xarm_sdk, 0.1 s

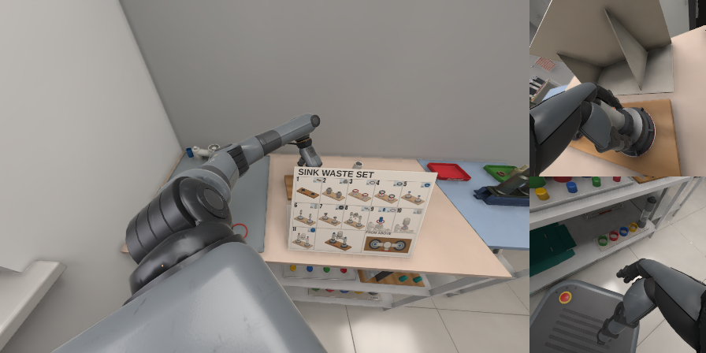R 190 -65 478, -37 37 -85, 90 -9 -43, 96, tips 17 -13 122, 29 106 123, 6 107 125, -18 107 121. L 570 401 902, 0 1 -100, -1 100 1, 51, tips 16 -12 124, 27 -80 125, 6 -80 125, -13 -41 58. Base. Head 54 46. Camera 98 66 1464, 41 56 -72, 81 -59 0
right.set_servo_cartesian([190.3, -65.3, 477.9, -153.2, -17.6, 75.7])
right.set_gripper_position(850)
right.move_thumb(16.9, -12.7, 121.9)
right.move_index(29.1, 106.0, 123.5)
right.move_middle(5.6, 107.1, 124.6)
right.move_ring(-18.0, 106.9, 121.1)
left.set_servo_cartesian([569.6, 400.7, 901.6, 179.5, 0.2, -179.7])
left.set_gripper_position(454)
left.move_thumb(16.2, -12.2, 123.9)
left.move_index(26.6, -80.1, 125.2)
left.move_middle(5.6, -79.6, 125.1)
left.move_ring(-13.3, -40.7, 57.7)
base.move(0.0, 0.0, 0.0)
head.move(54.0, 45.8)

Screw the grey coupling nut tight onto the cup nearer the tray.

right.set_servo_cartesian([190.1, -65.6, 478.1, -153.2, -17.6, 75.7])
right.move_thumb(16.8, -12.7, 121.9)
right.move_index(29.1, 105.9, 123.5)
right.move_middle(5.6, 107.0, 124.6)
right.move_ring(-18.0, 106.8, 121.1)
left.set_servo_cartesian([569.7, 400.8, 903.5, 179.9, 0.5, -154.2])
left.set_gripper_position(506)
left.move_thumb(17.0, -10.3, 123.8)
left.move_index(27.3, -83.8, 125.2)
left.move_middle(5.6, -83.2, 125.0)
left.move_ring(-13.3, -40.7, 64.7)
head.move(53.9, 45.8)
